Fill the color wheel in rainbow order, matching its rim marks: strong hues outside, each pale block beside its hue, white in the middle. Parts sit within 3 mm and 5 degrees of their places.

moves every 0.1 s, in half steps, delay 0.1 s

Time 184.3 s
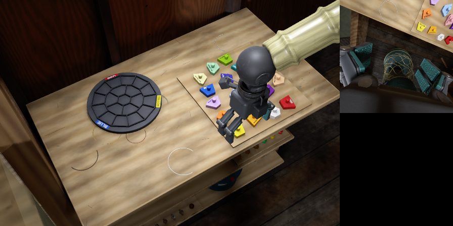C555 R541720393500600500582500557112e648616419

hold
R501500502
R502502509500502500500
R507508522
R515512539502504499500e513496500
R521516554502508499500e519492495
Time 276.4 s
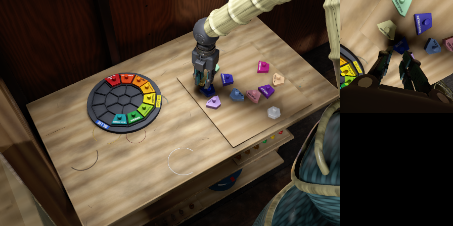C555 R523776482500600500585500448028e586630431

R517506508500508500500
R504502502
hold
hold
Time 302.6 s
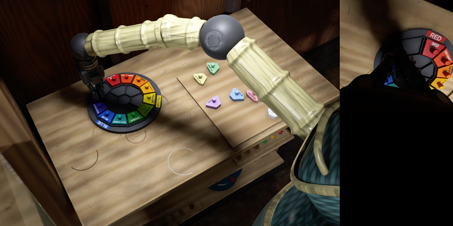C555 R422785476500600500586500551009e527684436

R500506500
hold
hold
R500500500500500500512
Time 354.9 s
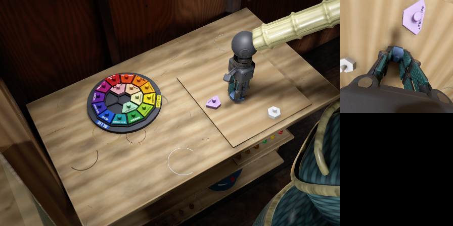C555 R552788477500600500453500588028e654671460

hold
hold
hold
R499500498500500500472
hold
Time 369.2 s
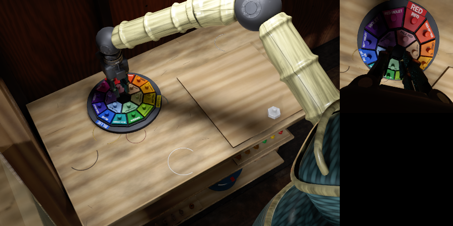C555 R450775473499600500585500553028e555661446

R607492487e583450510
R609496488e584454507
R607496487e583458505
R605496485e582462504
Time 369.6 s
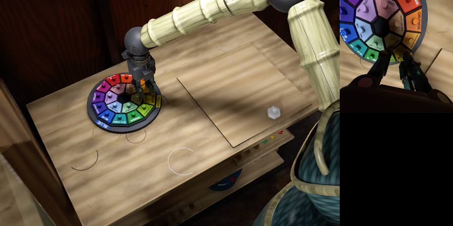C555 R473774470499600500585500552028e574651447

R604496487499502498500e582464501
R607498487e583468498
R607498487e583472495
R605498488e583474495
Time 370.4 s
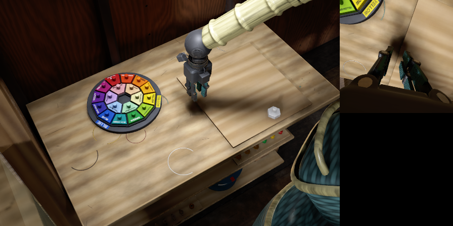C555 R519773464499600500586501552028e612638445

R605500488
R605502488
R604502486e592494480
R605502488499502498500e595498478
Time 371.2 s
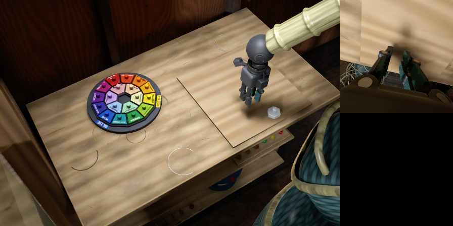C555 R565775459499600500586501550028e654636434

R585508491501502497500e569504466
R565508493e550502474
R543506496
R521504498
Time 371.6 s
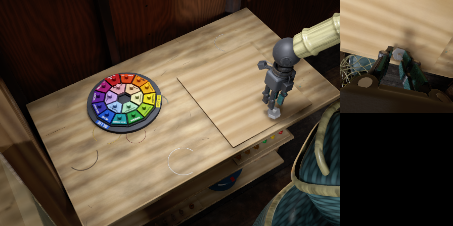C555 R582777457499600500587501550028e666638428

hold
hold
hold
hold
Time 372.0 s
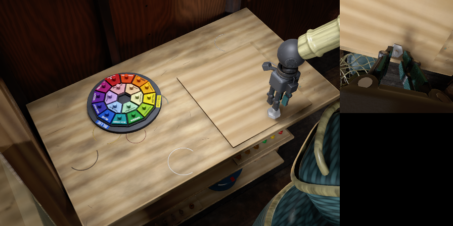C555 R583777457500600500587500550028e666637428

R500522500
R500542500
R500546500e477514530
R499536498
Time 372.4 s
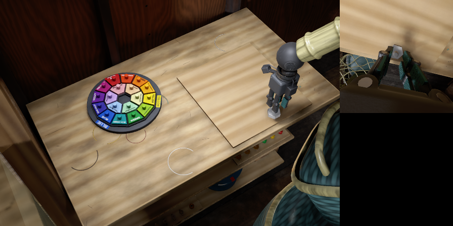C555 R583783457501600500587500550028e662639433

R501522497
R500512500
R500506500
hold
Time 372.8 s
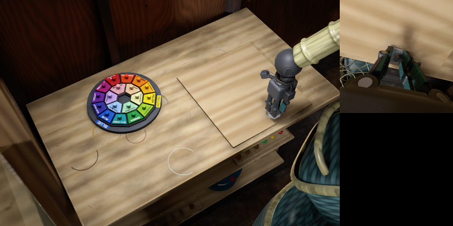C555 R584788457500600500587500550028e659640435

R499500498
hold
hold
hold
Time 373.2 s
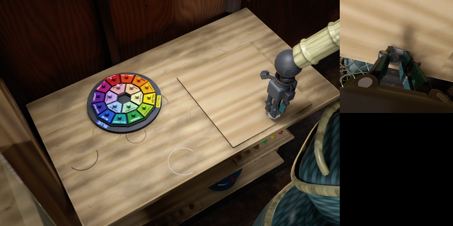C555 R583788457500600500587500550028e659640435

R500500500500500500472
hold
hold
hold
hold
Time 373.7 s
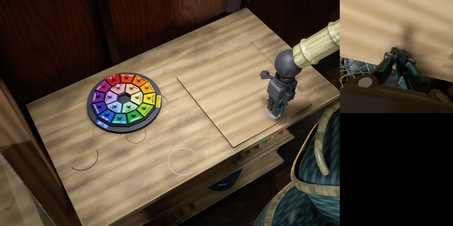C555 R584788457500600500587500550010e659640435

hold
R500476500
R500438500e541484461
R481426500e530484466
R446448505e481486496
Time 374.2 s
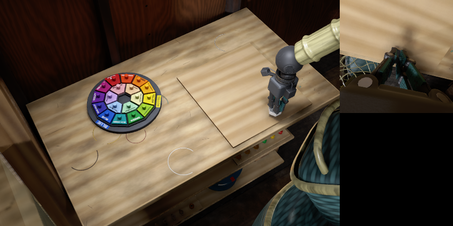C555 R583780457500600500587500550010e665637429

R414472511500502500500e436488523
R401484513e419492534
R398486512e412494534
R393490513e409498533
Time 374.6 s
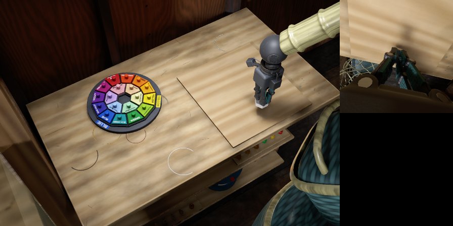C555 R565773459501600500587499549010e647635435

R392492514500502500500e410502531
R393494513
R395496512499502503500
R393496513
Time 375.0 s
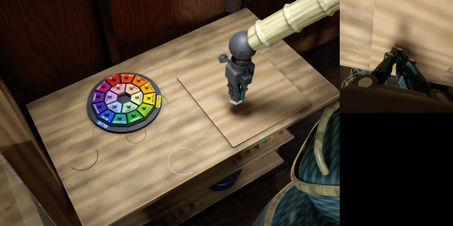C555 R542772462501600500588499548010e627635441

R393498513e412512520
R393500513501502502500e414516519
R395500515e413518514
R393500513e412520512
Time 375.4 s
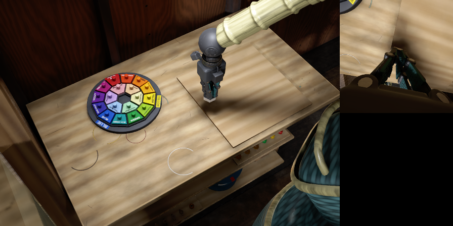C555 R519771465501600500588499547010e607638444

R393500513e414524511
R393502513501502502500e413526507
R395504515e415528506
R393504513501502502500e416532503
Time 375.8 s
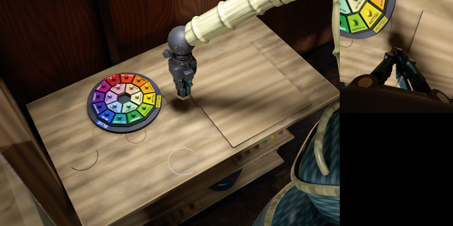C555 R496771468501600500589499546010e587644446

R393504513
R396506514
R396506514501502502500
R395508515e418546499
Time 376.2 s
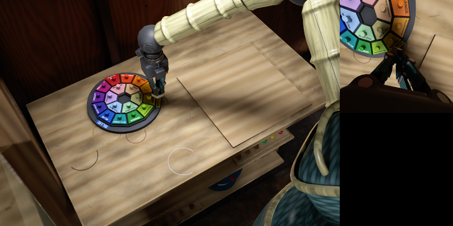C555 R473772471501600500589500545010e568652446

R398510512
R408512513501502502500
R426510508
R448508505
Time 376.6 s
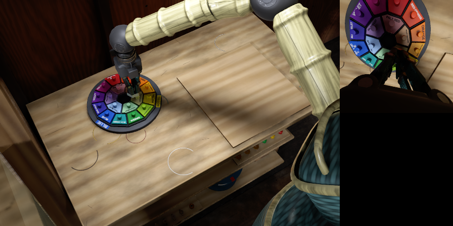C555 R451774473501600500590500544010e552662444

R470506505
R488504503
hold
hold
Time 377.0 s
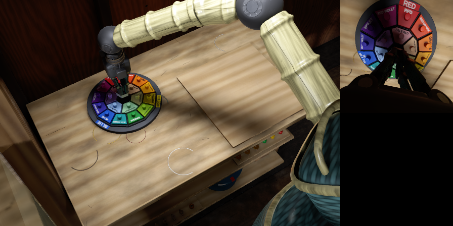C555 R446775474500600500590500544010e549664444

hold
R500522500
R500542500e491526511
R498546501500498500500
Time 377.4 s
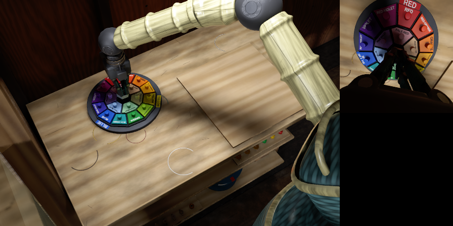C555 R446780474500600500590500544010e548667445

R500534500
R501522497
R499514498
hold
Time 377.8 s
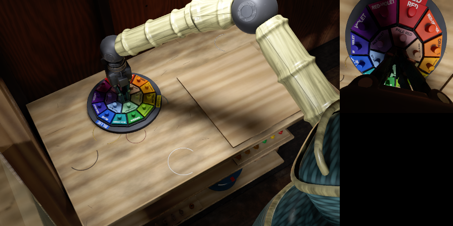C555 R446786474500600500590500545010e547670445

R500502500
hold
hold
R500500500500500500512
hold
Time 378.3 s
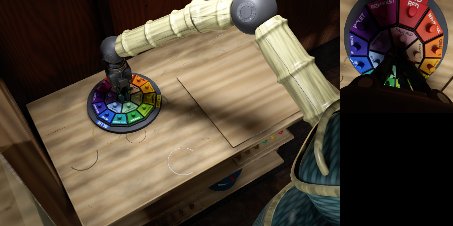C555 R446786474500600500590500545010e547670446

hold
hold
R499482498
R499450498
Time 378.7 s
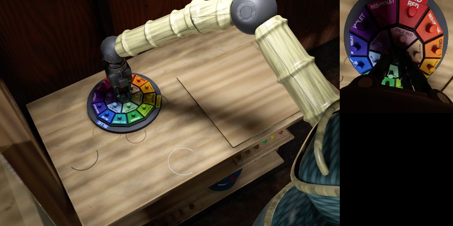C555 R446786474500600500590500545022e547669445

R500424500500500500540e519468492
R499418503500500500540e519468492
R494420509500500500540e513472491
R489420512500500500540e508478490
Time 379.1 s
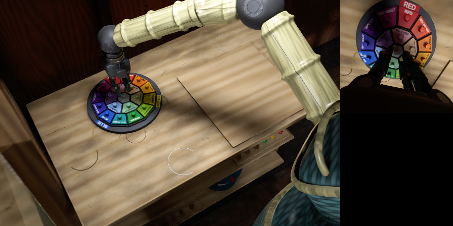C555 R446770475500600500590500545048e551662443

R487422516499500498540e502484489
R486428519499500498538e496490491
R485444517e496496493
R488458515
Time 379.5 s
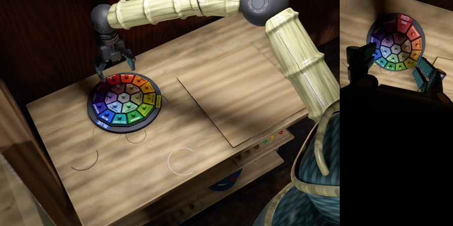C555 R443753478500600500589500545112e551660441

R492474510
R495488503
hold
hold
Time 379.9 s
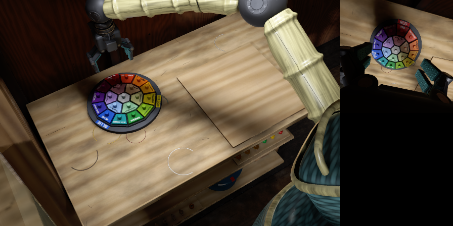C555 R441748480500600500589500545112e550660441

hold
hold
hold
hold
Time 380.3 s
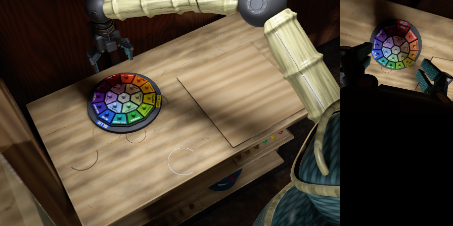C555 R441749480500600500589500545112e550660441

hold
hold
hold
hold
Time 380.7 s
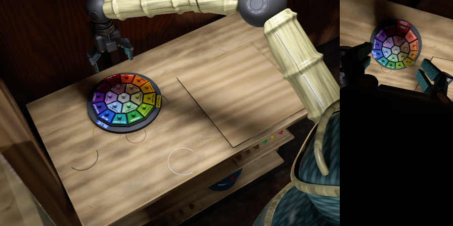C555 R441749480500600500589500545112e550660441

done
